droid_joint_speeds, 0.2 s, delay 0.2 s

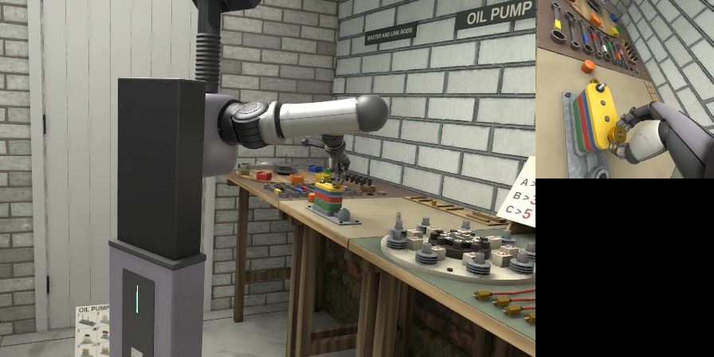R joints 121 71 55 128 -118 -60 63, 464 -185 968, -2 0 -100, 100 4 -2, 21, tips 11 24 104, 20 57 106, 6 58 105, -8 36 47. Torso joints 777. Base. Camera -834 -907 1203, 78 60 -16, 62 -78 6

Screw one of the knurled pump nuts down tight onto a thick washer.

[0.01, -0.02, -0.01, -0.01, 0.01, -0.01, 0.02, 0.92, 0.000, 0.000, 0.000, 0.000, 0.000, 0.000, 0.000, 0.000, 0.000, 0.000, 0.000, 0.000, 0.000, 0.000, 0.000, 0.00]
